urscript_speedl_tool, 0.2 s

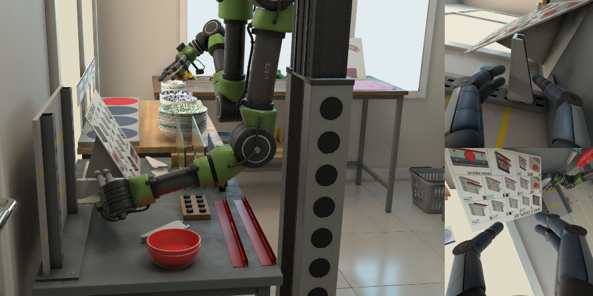R -183 305 1950, -55 53 -65, 59 -31 -75, 52, tips 0 -35 145, 12 34 147, -12 34 147. L -324 544 1495, -41 -10 91, 3 99 13, 45, tips 0 32 145, 12 -30 146, -12 -30 147. Base. Camera 591, 1 28 96, 100 -2 0

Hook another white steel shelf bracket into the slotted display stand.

speedl(in_tool([0.000, 0.000, 0.000, 0.00, 0.00, 0.00]), a=5) # right
rq_move(150) # right
set_thumb([0.000, 0.000, 0.000]) # right
set_index([0.000, 0.000, 0.000]) # right
set_middle([0.000, 0.000, 0.000]) # right
speedl(in_tool([0.002, 0.000, -0.033, 0.00, 0.00, 0.00]), a=5) # left
rq_move(165) # left
set_thumb([0.000, 0.000, 0.000]) # left
set_index([0.000, 0.000, 0.000]) # left
set_middle([0.000, 0.000, 0.000]) # left
set_base([0.000, 0.000, 0.00])
